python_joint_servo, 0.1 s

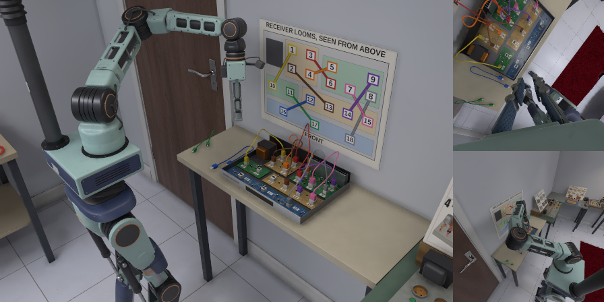R joints -36 66 -93 103 -126 -83 -26, 440 -186 293, -15 -16 -98, -62 -75 22, 23. Torso joints 444. Base. Camera -412 -1170 991, 52 65 -55, 75 -66 -6
arm.servo_j([-0.637, 1.155, -1.626, 1.796, -2.192, -1.443, -0.453])
arm.gripper.move(0.023)
torso.move(0.444)
base.move(0.000, 0.000, 0.000)

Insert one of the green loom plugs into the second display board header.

arm.servo_j([-0.721, 1.144, -1.612, 1.820, -2.241, -1.456, -0.540])
